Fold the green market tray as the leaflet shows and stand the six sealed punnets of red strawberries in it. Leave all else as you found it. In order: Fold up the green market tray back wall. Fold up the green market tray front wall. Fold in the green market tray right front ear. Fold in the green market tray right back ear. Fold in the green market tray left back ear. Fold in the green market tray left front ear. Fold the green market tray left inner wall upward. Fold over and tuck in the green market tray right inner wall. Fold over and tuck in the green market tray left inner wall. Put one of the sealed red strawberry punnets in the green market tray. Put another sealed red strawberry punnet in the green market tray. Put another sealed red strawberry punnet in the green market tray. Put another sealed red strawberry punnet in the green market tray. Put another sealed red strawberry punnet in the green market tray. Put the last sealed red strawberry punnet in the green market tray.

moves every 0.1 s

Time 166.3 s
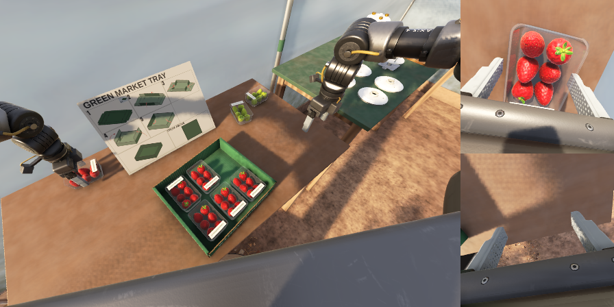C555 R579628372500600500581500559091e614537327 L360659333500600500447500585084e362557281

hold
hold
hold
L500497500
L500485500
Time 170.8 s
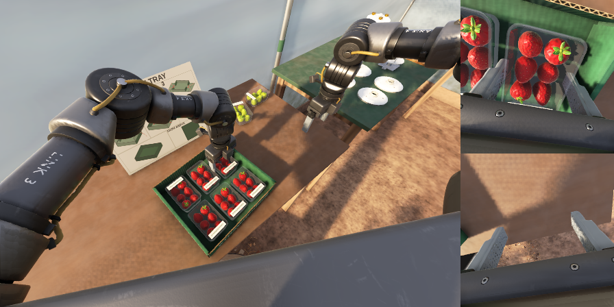C555 R579628372500600500581500559091e614537327 L492658347500600500570500571078e449558316

hold
hold
L500497499
L499485499
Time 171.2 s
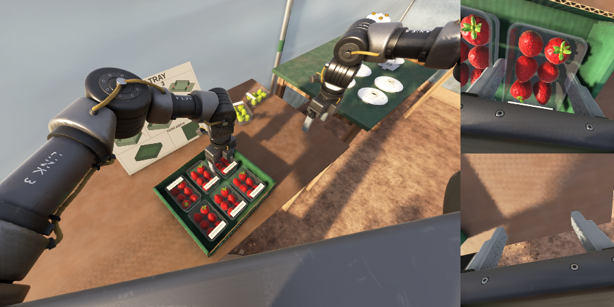C555 R579628372500600500581500559091e614537327 L492658347500600500570500571083e448558316

L499470500
L500458500
L500453500e493463501
L500454500
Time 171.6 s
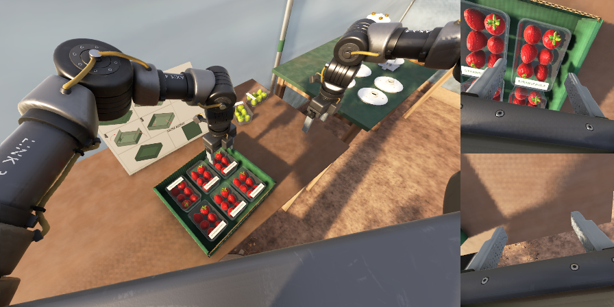C555 R579628372500600500581500559091e614537327 L492640347500600501570500571083e445547317

L500457500
L499465499
L499472500
L500484500
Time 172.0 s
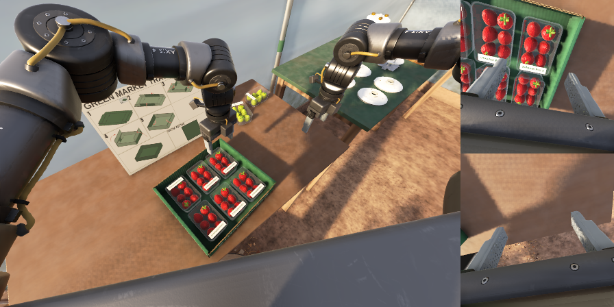C555 R579628372500600500581500559091e614537327 L492627347500600500570500571083e443536316

hold
hold
hold
hold
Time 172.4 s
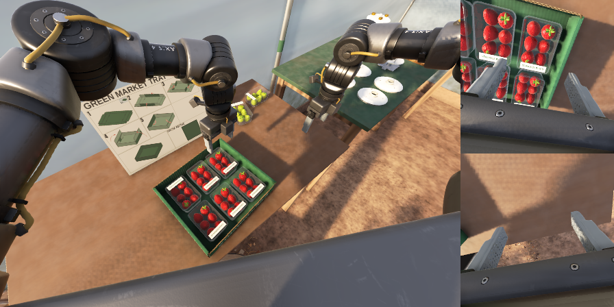C555 R579628372500600500581500559091e614537327 L492626347500600500570500571083e444535316

hold
hold
hold
hold
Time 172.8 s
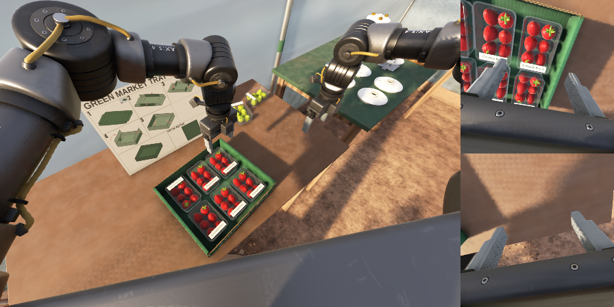C555 R579628372500600500581500559091e614537327 L492626347500600500570500571083e444535316

hold
hold
hold
hold
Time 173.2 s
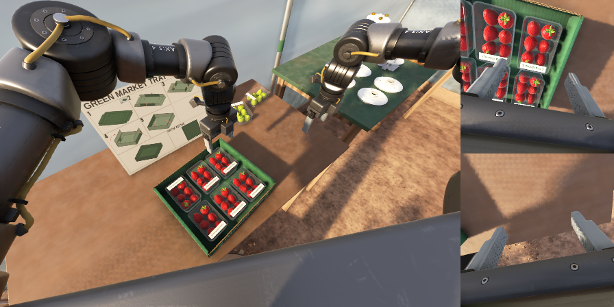C555 R579628372500600500581500559091e614537327 L492626347500600500570500571083e444535316

done
